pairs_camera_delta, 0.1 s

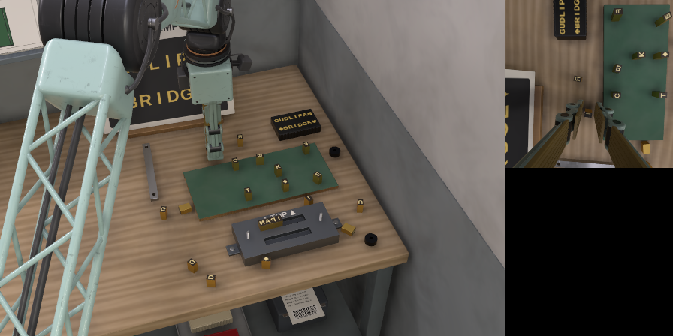R -83 -49 1534, 2 71 70, 16 69 -71, 26. Base. Camera 1077, -1 -71 -70

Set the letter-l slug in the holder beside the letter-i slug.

position x=+0 y=+0 z=+0 rotation rx=+0.0 ry=+0.4 rz=+0.4 grip=-26 | base forward=+0 left=+0 turn_left=+0.0
